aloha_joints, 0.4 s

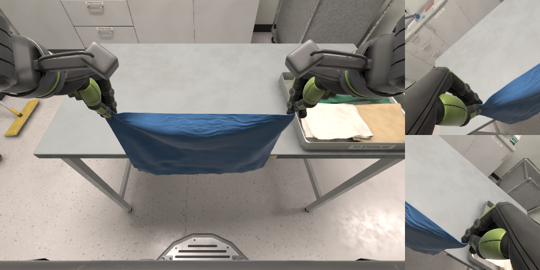R joints 141 58 -114 143 85 -77 85, 347 -180 1049, 1 1 -100, 100 0 1, 0, tips 15 56 119, 24 47 125, 5 38 120, -10 43 56, -22 42 51. L joints 142 58 -116 143 84 -76 84, 348 184 1046, 1 0 -100, -100 0 -1, 0, tips 17 -43 124, 22 -51 126, 6 -45 124, -10 -43 56, -22 -42 51. Torso joints 371. Base. Head 0 55. Camera 93 0 1329, 57 0 -82, 0 -100 0
[2.483, 1.014, -2.019, 2.499, 1.473, -1.325, 1.463, 0.00, 0.017, -0.043, 0.124, 0.022, -0.051, 0.126, 0.006, -0.045, 0.124, -0.010, -0.043, 0.056, -0.022, -0.042, 0.051, 2.467, 1.010, -1.985, 2.501, 1.476, -1.338, 1.480, 0.00, 0.015, 0.056, 0.119, 0.024, 0.047, 0.125, 0.005, 0.038, 0.120, -0.010, 0.043, 0.056, -0.022, 0.042, 0.051, 0.371, 0.000, 0.000, 0.000, 0.000, 0.958]

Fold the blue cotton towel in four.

[2.465, 0.988, -2.064, 2.448, 1.433, -1.283, 1.443, 0.00, 0.018, -0.072, 0.110, 0.019, -0.035, 0.119, 0.004, -0.033, 0.116, -0.011, -0.044, 0.055, -0.021, -0.041, 0.051, 2.444, 0.988, -2.023, 2.453, 1.435, -1.302, 1.460, 0.00, 0.018, 0.069, 0.112, 0.020, 0.037, 0.119, 0.004, 0.034, 0.117, -0.010, 0.044, 0.056, -0.022, 0.042, 0.051, 0.372, 0.000, 0.000, 0.000, 0.000, 0.957]
